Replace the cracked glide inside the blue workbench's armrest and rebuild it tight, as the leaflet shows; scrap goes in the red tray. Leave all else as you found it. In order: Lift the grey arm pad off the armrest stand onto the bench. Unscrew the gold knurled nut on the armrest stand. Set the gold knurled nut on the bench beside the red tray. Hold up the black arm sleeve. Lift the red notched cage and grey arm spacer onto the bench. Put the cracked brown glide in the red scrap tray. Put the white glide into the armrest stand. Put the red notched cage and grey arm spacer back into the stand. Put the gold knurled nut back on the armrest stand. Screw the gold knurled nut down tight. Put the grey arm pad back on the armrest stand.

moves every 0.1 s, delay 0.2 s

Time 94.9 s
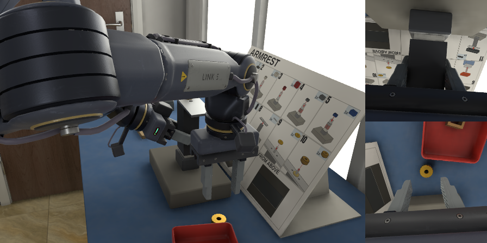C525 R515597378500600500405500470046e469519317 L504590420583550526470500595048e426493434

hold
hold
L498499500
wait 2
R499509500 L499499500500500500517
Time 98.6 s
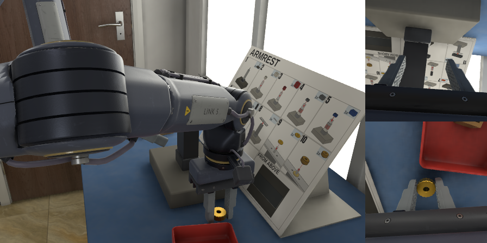C525 R514610379500600500406500465029e471526318 L484588422580556519473506596065e417485440

R499465500500481500500e496488499 L477493550485506511500
R499465500500481500500e496488499 L477493550485506511500
R499467500500482500500e496489499 L480495548486505510500
R499469500500483500500 L483498546487504510500
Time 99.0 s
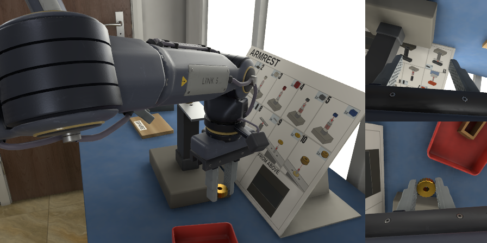C525 R514596379500600500418500442029e469520317 L475585443572569500478523595075e396478463

R500469500500483500500 L485500549490504511500
R499467500500482500500 L487502553496505514500
R499465499500481500500 L489505556502505516500
R499464499500481500500 L493508557506506517500
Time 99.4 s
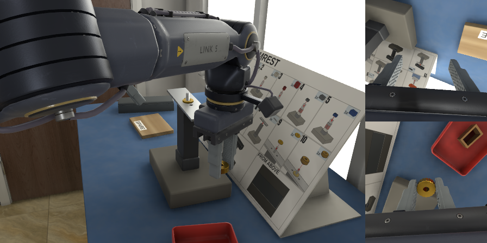C525 R514584379500600500435500424029e467515317 L468584462561577483480536591075e378482479

R499465499500481500500 L495511557507505517500
R499464500500481500500 L498512559508505517500
R499466501500481500500e498494505 L498512558509505517500
R498470503500481500500 L498512557509505517500
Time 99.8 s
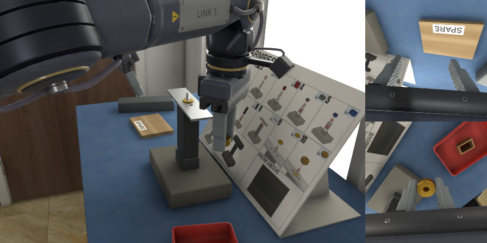C525 R514570379500600500458500409029e465510318 L465587486541590483480527594075e383484480

R497475506500482500500 L499511557509505517500
R495480510500483500500 L499511557508505516500
R493486514500483500500 L499509550507504514500
R492490518500482500500 L499507538506503511500
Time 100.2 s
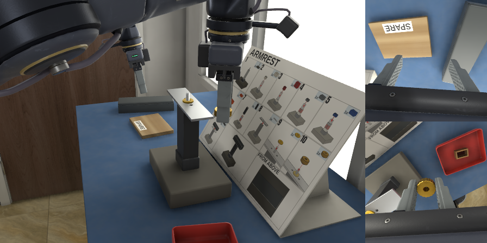C525 R514557381500600500483500401029e464507320 L465592510517598492483511598075e395494483

R490493522500481500500 L499503522504502506500
R489496525500481500500 L499500508502501502500
R488497527500481499500
R488498527500481499500e503507522
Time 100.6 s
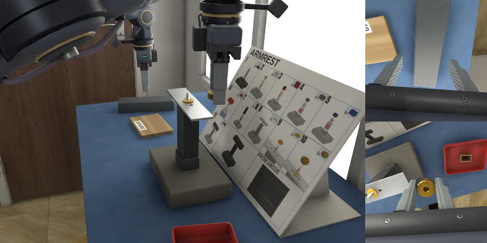C525 R511553388499600500509500400029e464506326 L465595526501600499487501599075e405505486

R489499527501482500500
R489499527501481500500
R488498528500481500500
R488497527500481500500
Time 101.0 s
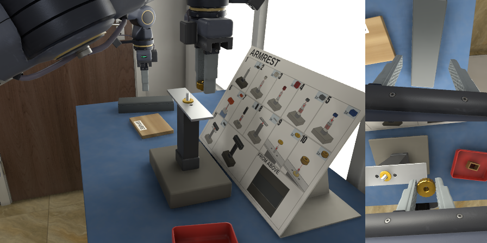C525 R507552399500600500535500406029e465508334 L465595527500600500487500599075e405506486

R489498527500481500500
R489498527500481500500
R490498523500484500500
R492499516501488500500
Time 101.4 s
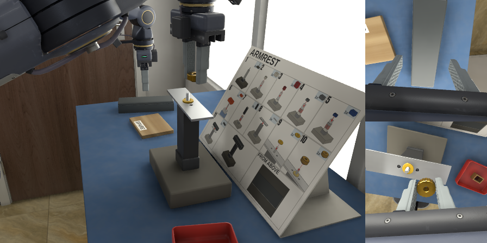C525 R502552411500600500559500419029e464509344 L465595527500600500487500599075e405506485

R496499508501493499500
R498499503
R499499500500499500500
hold
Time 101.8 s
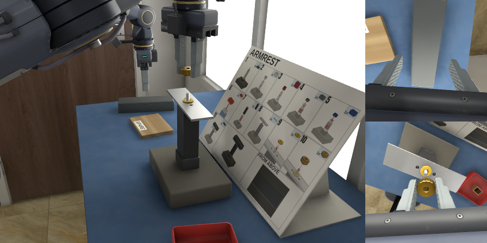C525 R499552419500600500573500431029e463509351 L465595527500600500487500599075e405506485

hold
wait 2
R499499498
R499499497 L500498498
hold
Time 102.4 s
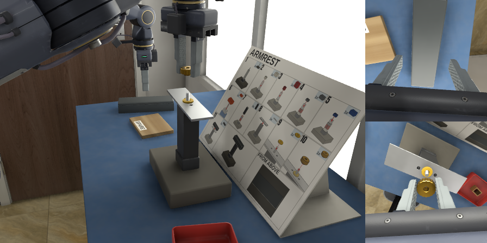C525 R499552419500600500573500432029e463509351 L465595527500600500487500599075e405506485

R499499497
L499499498
hold
R500498498
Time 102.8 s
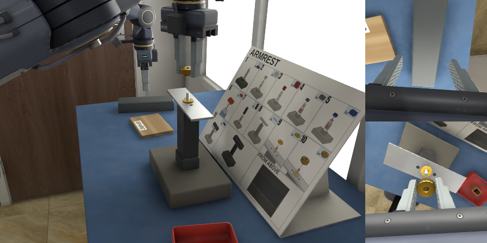C525 R499551419500600500573500432029e463509351 L465595527500600500487500599075e405505485

R500494496500501500500
R501491493500504500500
R502492489500508500500
R504497485500511500500
R506500480500515500500e505502485
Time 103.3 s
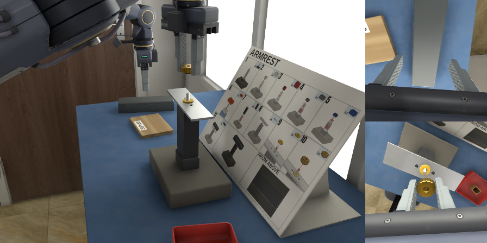C525 R500550418500600500572500431029e463508350 L465595526500600500487500599075e405505485

R507502477500518500500
R508503475500519500500
R508503474500520500500
R508503475500520500500
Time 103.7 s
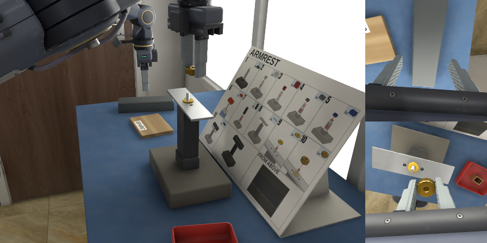C525 R502550411500600500557500418029e464508344 L465595526500600500487500599075e405505485

R508503475500520500500
R508503474500520500500
R508503474500519500500
R508503475500519500500
